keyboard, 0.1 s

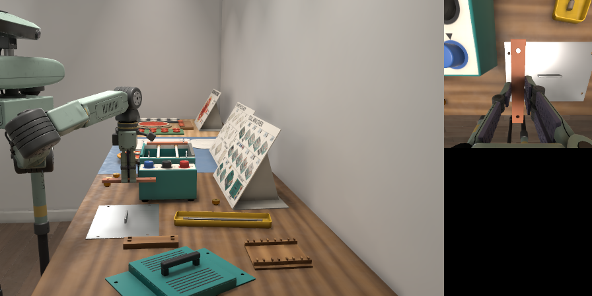R -286 360 1306, 0 100 0, 14 0 -99, 23. Base. Camera 473, 0 20 98, 100 -2 0

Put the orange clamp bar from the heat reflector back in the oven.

> d7 r17 w12 x10
